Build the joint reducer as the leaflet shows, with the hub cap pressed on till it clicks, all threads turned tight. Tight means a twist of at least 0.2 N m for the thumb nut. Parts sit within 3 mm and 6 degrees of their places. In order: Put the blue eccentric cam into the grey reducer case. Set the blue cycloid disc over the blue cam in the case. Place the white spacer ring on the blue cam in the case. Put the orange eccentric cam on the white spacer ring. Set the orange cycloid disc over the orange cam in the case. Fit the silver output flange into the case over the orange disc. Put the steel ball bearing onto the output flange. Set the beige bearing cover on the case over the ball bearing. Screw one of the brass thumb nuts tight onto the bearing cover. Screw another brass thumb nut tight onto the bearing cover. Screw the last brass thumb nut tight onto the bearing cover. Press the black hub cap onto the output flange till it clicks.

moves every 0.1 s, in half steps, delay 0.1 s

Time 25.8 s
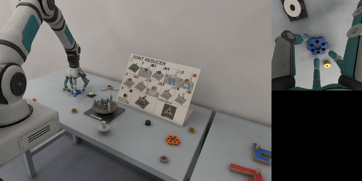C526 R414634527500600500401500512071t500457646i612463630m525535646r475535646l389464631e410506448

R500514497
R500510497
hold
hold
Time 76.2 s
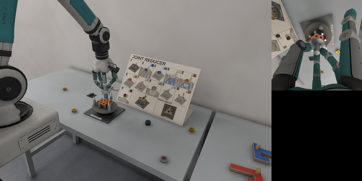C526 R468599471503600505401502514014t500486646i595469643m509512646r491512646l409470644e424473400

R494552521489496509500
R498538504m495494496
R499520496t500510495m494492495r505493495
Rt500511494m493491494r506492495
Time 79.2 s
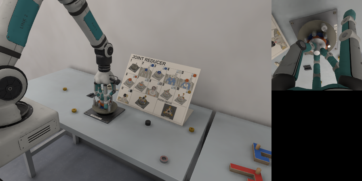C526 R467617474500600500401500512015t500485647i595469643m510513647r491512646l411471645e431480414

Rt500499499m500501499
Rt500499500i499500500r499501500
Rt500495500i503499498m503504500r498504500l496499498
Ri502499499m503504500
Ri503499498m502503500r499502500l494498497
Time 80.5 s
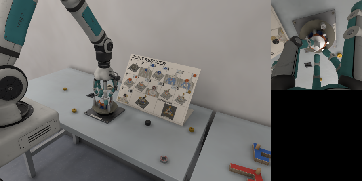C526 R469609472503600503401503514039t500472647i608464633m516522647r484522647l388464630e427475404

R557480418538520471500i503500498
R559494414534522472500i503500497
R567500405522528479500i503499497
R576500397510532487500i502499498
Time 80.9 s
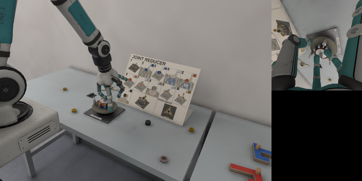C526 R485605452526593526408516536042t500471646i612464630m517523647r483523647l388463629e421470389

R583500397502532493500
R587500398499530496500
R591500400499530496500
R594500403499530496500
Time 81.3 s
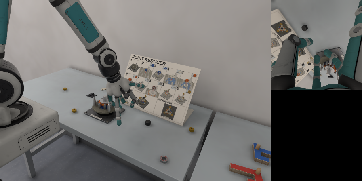C526 R501605433534591522418518554042t500471646i613463629m517523647r483523647l388463629e424470385

R596500403497528497500
R596504403496526498500
R594510403497526500500
R588518408493524511500
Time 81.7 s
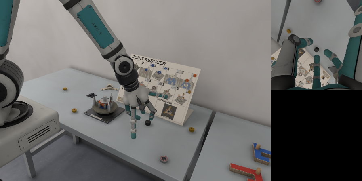C526 R524606410539591512433519571042t500471646i613463629m517523647r483523647l388463629e435473383

R576530416489520530500
R563546429488516544500
R550566445490512550500
R535572460493508542500
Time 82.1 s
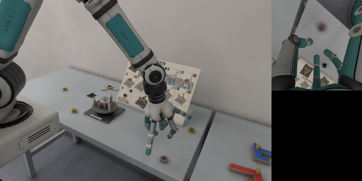C526 R537616394512599502438506578042t500471646i613463629m517523647r483523647l388463629e457484382

R516562479496504524500
R502540493498502510500
R499516498
R500502500
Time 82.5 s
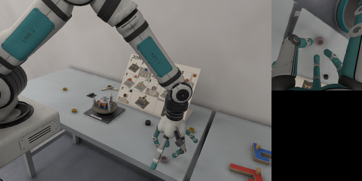C526 R539626391499600500439500580042t500471646i613463629m517523647r483523647l388463629e467492382

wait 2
R497498500
hold
R496498501
hold
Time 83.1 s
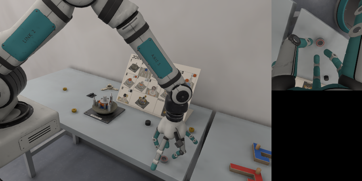C526 R539626391500600500439500580042t500471646i613463629m517523647r483523647l388463629e467492382

R496496501
hold
hold
R494508500
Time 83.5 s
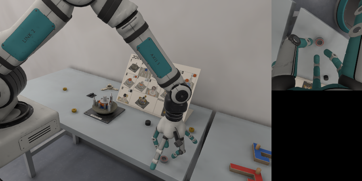C526 R539626391500600500439500580042t500471646i613463629m517523647r483523647l388463629e467492382

R492518499
R487528500
R487532500
R490526501
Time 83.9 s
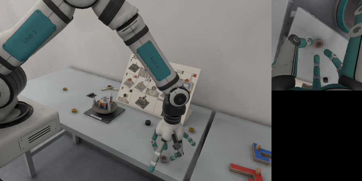C526 R537632391500600500439500580042t500471646i613463629m517523647r483523647l388463629e469494383

R494520500
R494516500
R497512500
R499506498
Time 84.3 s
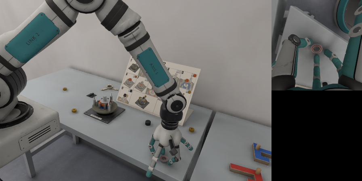C526 R536636392500600500439500580042t500471646i613463629m517523647r483523647l388463629e471495383

R499502498
Rm500501500
Rt500501500m499499500r500499500
Rt500504500m497496500r502496500
hold
Rt500504500r503496500
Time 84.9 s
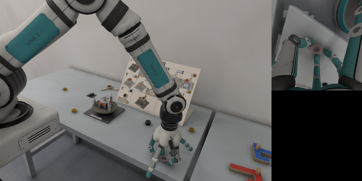C526 R536636392500600500439500580038t500473646i613463629m516521646r484522646l388463629e471496383

Rt500504500m497496500r503496500
Rt500504500
Rt500508497i499500501m495494497r504494497l502501502
Rt500517491i496501504m491487492r509487492l504501504
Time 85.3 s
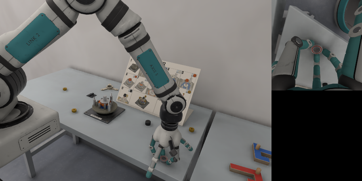C526 R536636392500600500439500580029t500477646i613463629m513518647r487518646l388463629e471496383

Rt500520487i494502506m488484489r511484489l506502505
R497494500t500518489i493502506m490487491r510486491l506502505
R497482500t500517490i493503506l506502505
R499468498t500518490i494502505m490486491r511485491l506502505
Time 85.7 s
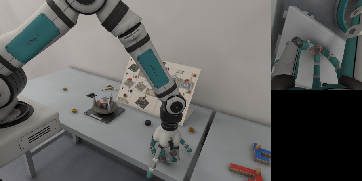C526 R536635391500600500439500580026t500479645i606465636m512517646r487517646l394465634e470495383

R499458498t500519489m489485490r512485490l506502504
R497460500i497501502l506502504
R498468501l506502504
R497482500t500518490r511485490l507502504
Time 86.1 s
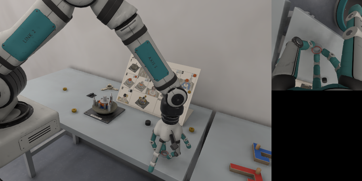C526 R536628391500600500439500580026t500479645i600467640m512517645r488517646l400468639e466491383

Ri498501501l507502504
R499498498
Ri497501502m489486491l505502502
Ri496501502
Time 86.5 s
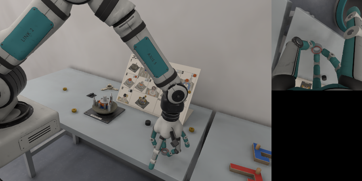C526 R536626391500600500439500580026t500479645i597469641m512517645r488517646l409470644e466490383

hold
R498488501500498497500
R497468503500498494500t500517490i497501501
R486446512503496485500
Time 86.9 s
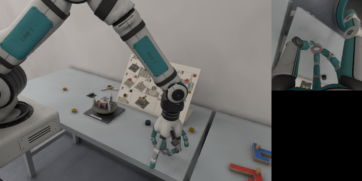C526 R536623392502600500439501579026t500479645i593470643m512517646r488517646l411471645e464489382

R472428529506492466500i497501501r511486491
R455428546508488454500i497501501
R442444559509486448500
R433464569508482460500
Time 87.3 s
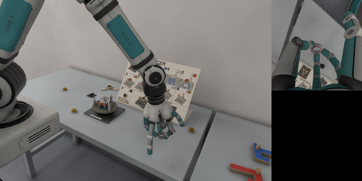C526 R529610401532594507435517574026t500479645i589471645m512517646r488517646l411471645e441475383

R422476581506476482500
R416486589502472496500
R411496593500470503500
R408500593500468506500
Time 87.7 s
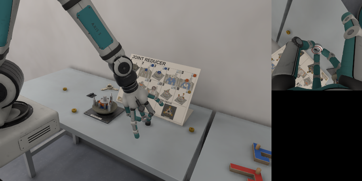C526 R511606420538591516423522560026t500479645i589471645m512517646r488517646l411471645e427471384

R411500593500466503500
R414500596501464502500
R416500599501464502500
R420500601498464507500
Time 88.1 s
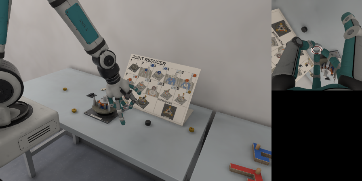C526 R491606441532591524410521539026t500479645i589471645m512517646r488517646l411471645e421470386

R427498603489466515500
R435498599477468525500
R444498589467472533500
R449500579466476531500
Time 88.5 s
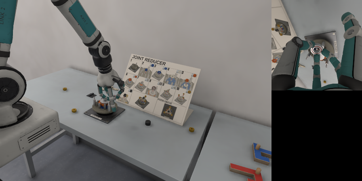C526 R476606462513598514402511514026t500479645i589471645m512517646r488517646l411471645e424472396

R450504571472478523500
R458510553483484514500
R475514529494490508500
R491512511
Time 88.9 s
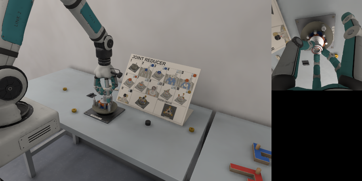C526 R467609473501600501400501501026t500479645i589471645m512517646r488517646l411471645e428477408

R498506501
hold
hold
hold
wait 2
